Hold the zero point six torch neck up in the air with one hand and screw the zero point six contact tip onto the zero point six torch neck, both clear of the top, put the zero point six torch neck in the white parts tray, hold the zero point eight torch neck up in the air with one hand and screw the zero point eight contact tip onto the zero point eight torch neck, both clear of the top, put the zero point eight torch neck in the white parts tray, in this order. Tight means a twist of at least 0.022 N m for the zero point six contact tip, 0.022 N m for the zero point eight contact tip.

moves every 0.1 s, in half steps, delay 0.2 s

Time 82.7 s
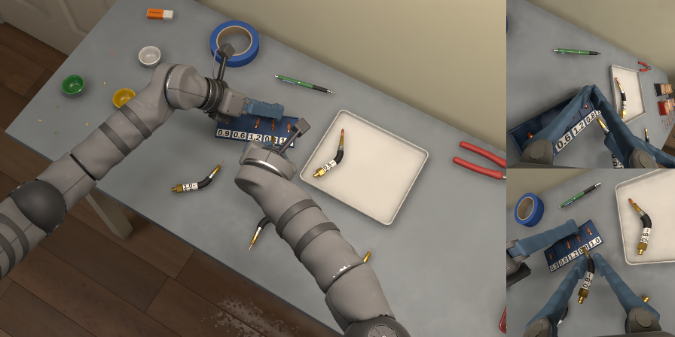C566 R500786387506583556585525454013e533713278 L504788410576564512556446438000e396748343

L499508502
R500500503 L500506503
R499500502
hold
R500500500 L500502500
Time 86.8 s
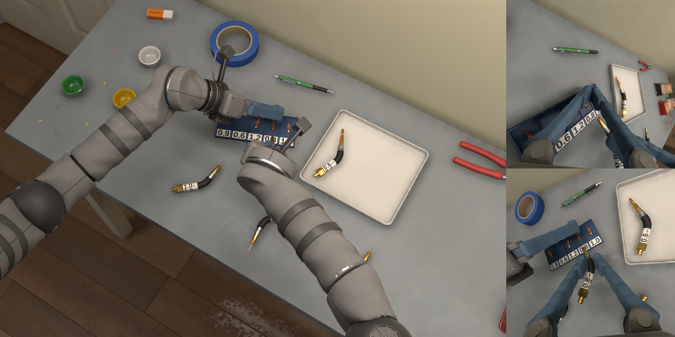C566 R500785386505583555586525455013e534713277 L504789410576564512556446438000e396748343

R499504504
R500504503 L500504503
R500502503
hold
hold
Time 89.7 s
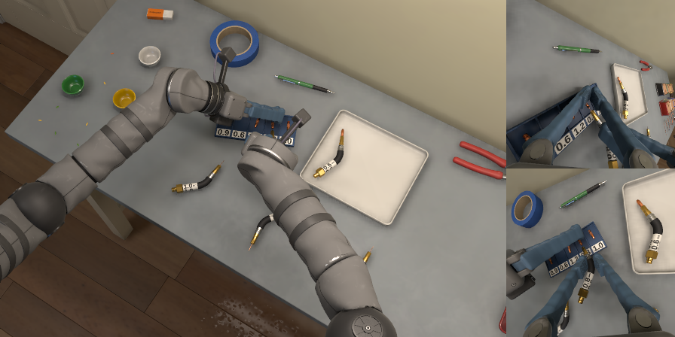C566 R500788391505584554586524455013e528715281 L504790410576564512556445438000e397748343

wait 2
R500500500500500500500
hold
R500500503
R500500507
R501500508
R500502507
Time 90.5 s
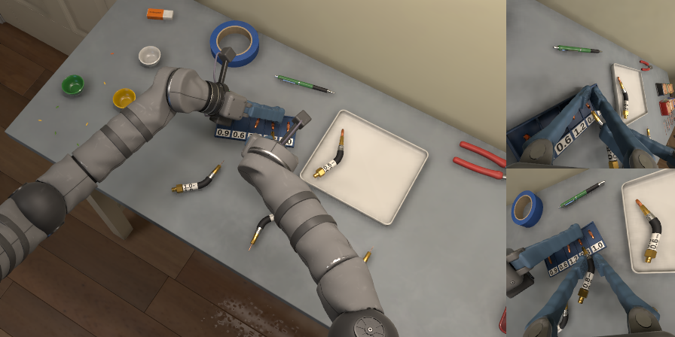C566 R501788391505584555586525455013e529715280 L504790410576564512556446438000e397748343

R501502506
hold
R500500503
hold
hold
hold
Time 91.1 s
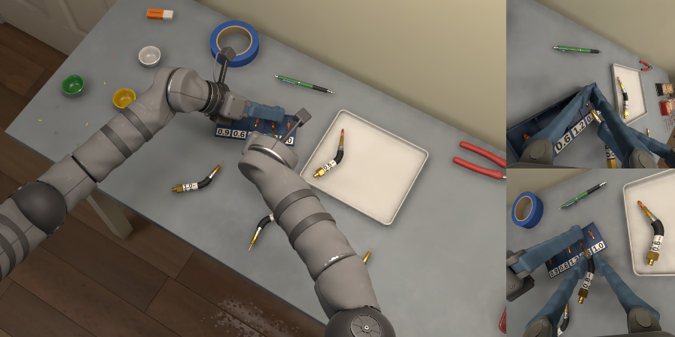C566 R501788392505584555586525455013e528715281 L504790410576564512556446438000e397748343

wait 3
R500500503
hold
R501502506
R501502506
R501502506
hold
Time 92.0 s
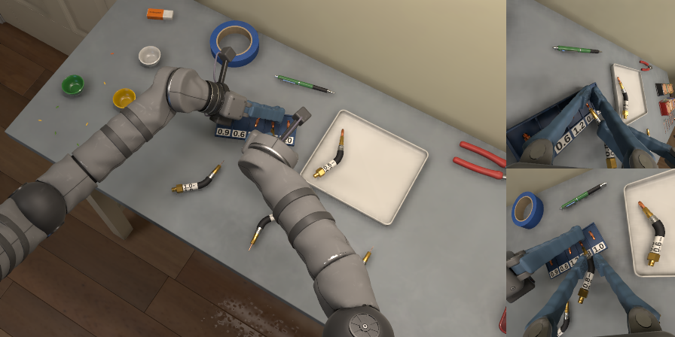C566 R501788393505584554586525455013e528715282 L504790410576564512556446438000e397748343

hold
hold
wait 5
L500498500500500500516
L500492500
L500484500
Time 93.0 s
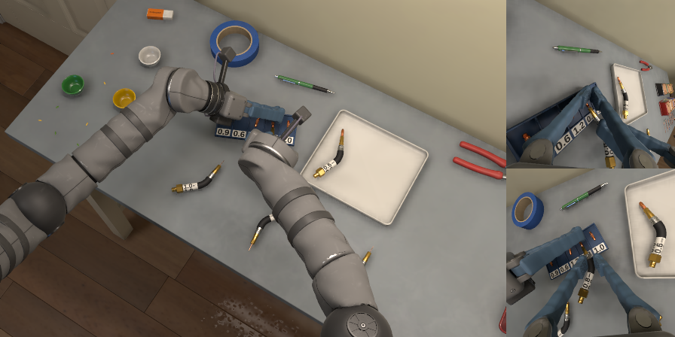C566 R501789393505584555586525455013e527715282 L504790410576564512556446438000e397748343

L499478502
L496476502
L492470504
L486462509496498499500
L479452512488492496500
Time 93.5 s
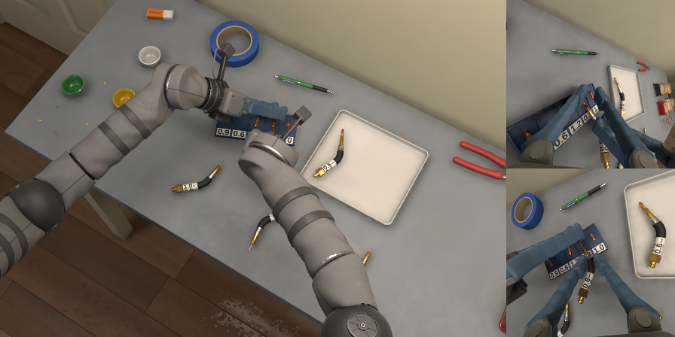C566 R501789393505584555586525455013e527715282 L504786410576564512556446438016e396747344

L477446511470482493500
L478448506449470488500
R498498499 L484454498427456484500
R498496496 L489464495410446481500
R500490490503500500500 L491470491400442482500e513510489
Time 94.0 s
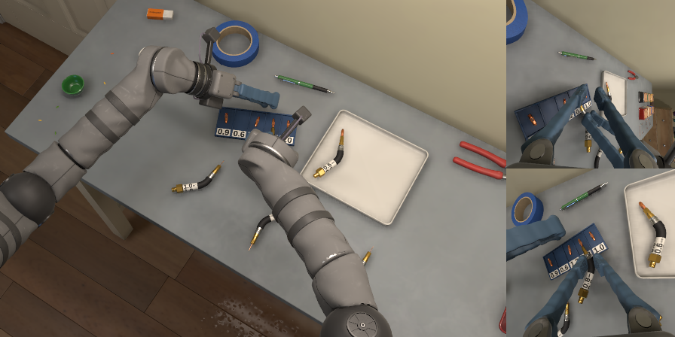C566 R501789393505584555586525455013e527715282 L500776412577563509560432458016e392745346

R501482486508500499500 L493474490396442484500e517510487
R501472481518498499500 L491474489393442487500e518508489
R500462483527496500500 L491474489392444488500
R507460497536492499500 L493474490390446492500
R513458519540486497500 L493474490389448493500
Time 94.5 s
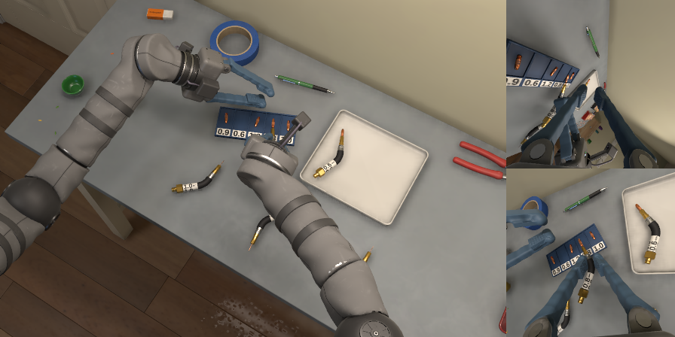C566 R501785391505580560586527457013e531715279 L498769410583555499551425542016e395746345

R522462545542478493500 L493472490386450497500
R527464564543470489500 L491472489385454498500
R533464573543464485500 L491472489384456500500
R535460570543460482500 L491474489384458503500e521494498
R534456559544456477500 L493474490385460505500
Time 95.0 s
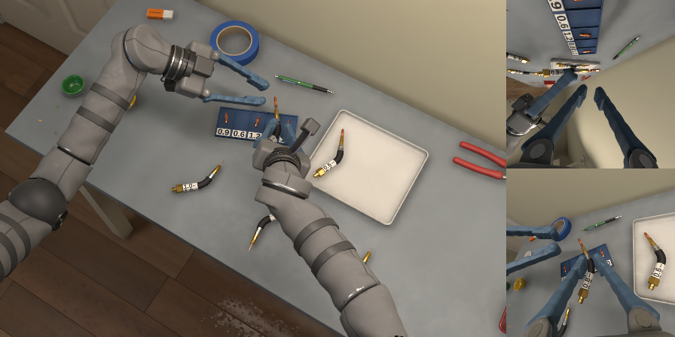C566 R504777398498559581592532479013e538718271 L496764408588546489520487597016e397746344

R530452547543452475500 L493474490383462509500e511488505
R526452529538448471500 L493472490381466510500e503486510
R522452514536446471500 L491474489382468513500e505486511
R521456495530444470500 L493474490386472514500e510486507
R518464479524444470500 L497476488392476516500e515488503
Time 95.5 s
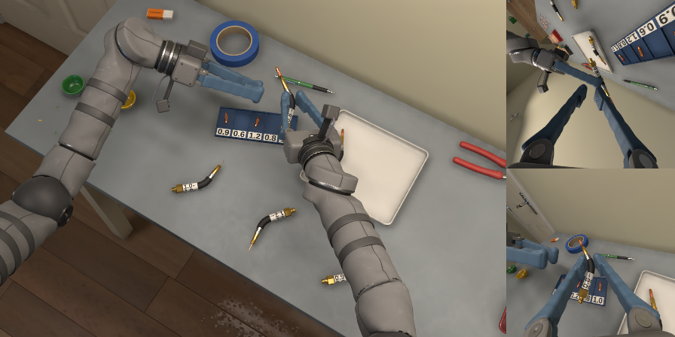C566 R511767409476535591597515520013e538715273 L494758406591536479490568573016e400745344

R518470461518444471500 L507482487409480513500
R520476448513444472500 L517488487429486510500
R522480442506448475500 L527498487455492507500
R521482444502454480500 L532504486478496504500
R517486456499466484500 L528508488
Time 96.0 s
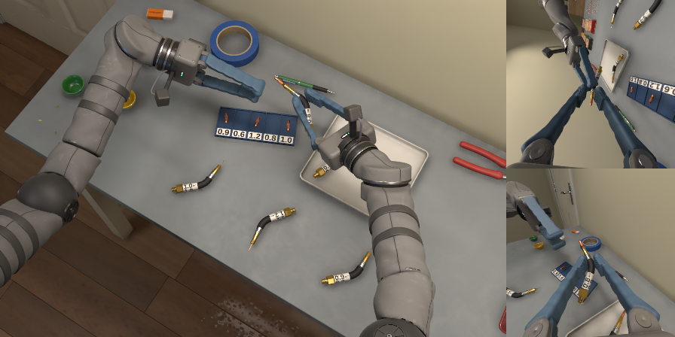C566 R515760403447529579581489558013e537708276 L495754403592526471475596509016e403742345

R511490468500476490500 L520506492
R505494484499488494500 L511504498
L506502499500500500500
hold
R500500500
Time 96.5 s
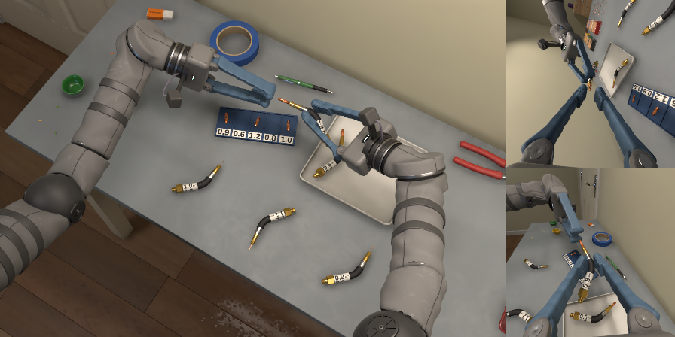C566 R518758395435535567565482573013e536705277 L500755401592526471474597503016e407741344

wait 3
L503500500
L506500499500502500500
L510502497498504499500
L514502495498504499500
L517504493498504499500
L520504492498504499500
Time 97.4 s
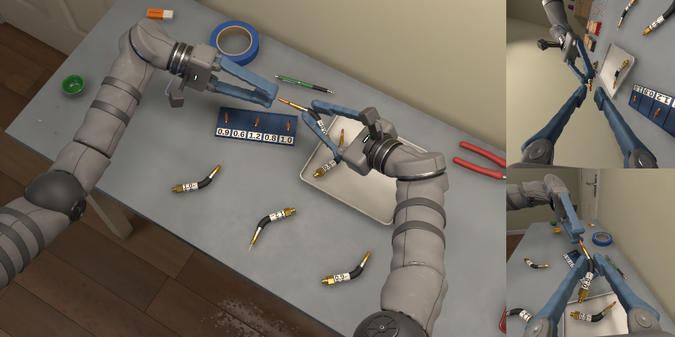C566 R518758395435535567565482573013e536704277 L501755401592525469475597503016e407740344

L522504494
L519504494
L516506495
L515504496
L512504497
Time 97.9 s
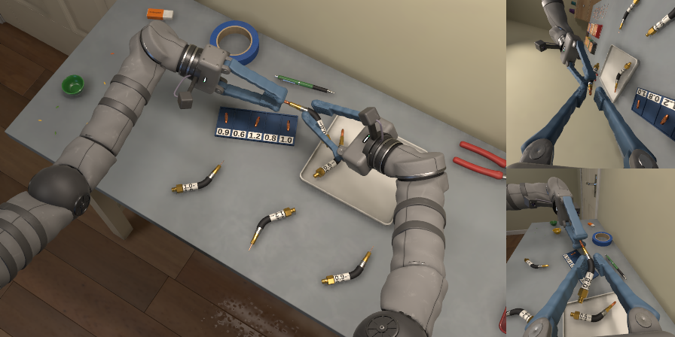C566 R518758395435535567565482573013e536704277 L505756400591524467475597502016e410736346

L510502497
hold
hold
hold
L500500500500500500484
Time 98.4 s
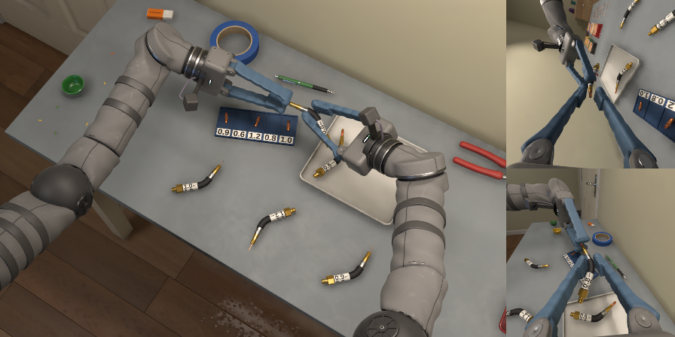C566 R518758395435535567565482573013e536704277 L507757399591524467475597503016e411736345

hold
hold
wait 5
L500500500503500500500
L500500500519504494500
L500500500541510485500
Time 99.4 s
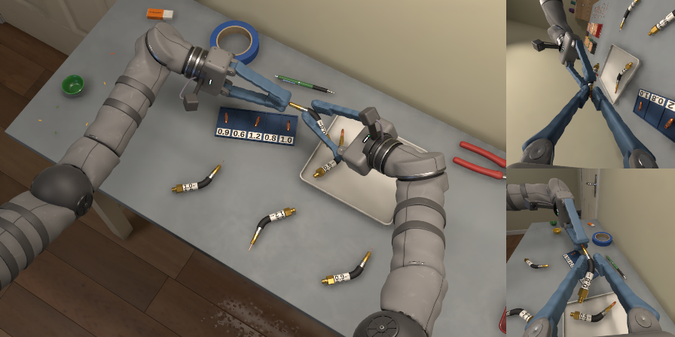C566 R518758395435535567565482573013e536704277 L507757399591524467475597503004e412735345

L500500500574520472500
L500500500601528462500
L500500500619532458500e495498504
L500500500625532454500e496500502
L500500500626532456500e494502501
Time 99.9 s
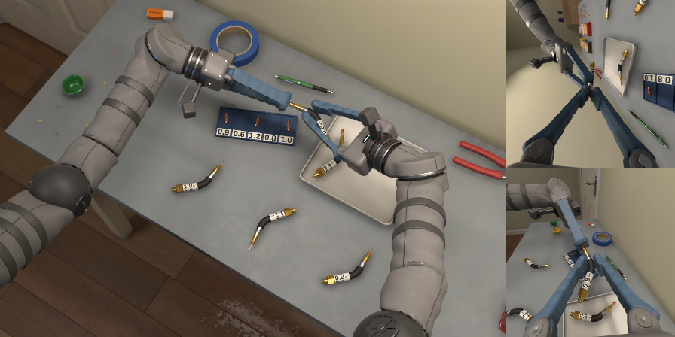C566 R518758395435535567565482573013e536704277 L507757399591524467490591540004e410736346

L500500500627534454500e493502503
L500500500627534454500
L500500500627534454500
L500500500626534456500
L500500500627532454500
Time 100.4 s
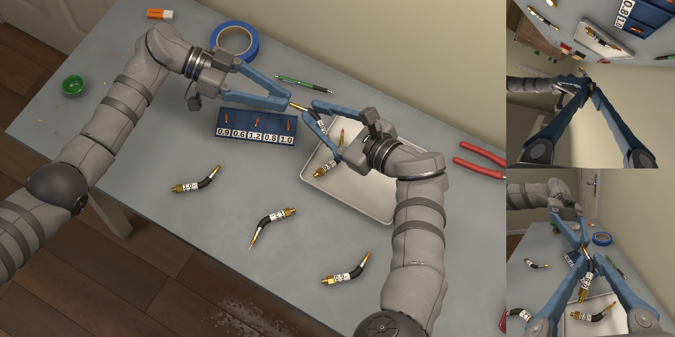C566 R518758395435535567565482573013e536704277 L507757399591524467529517594004e409736347

L500500500627532454500
L500500500627534454500
L500500500626534456500e498498503
L500500500626534456500
L500500500625534454500
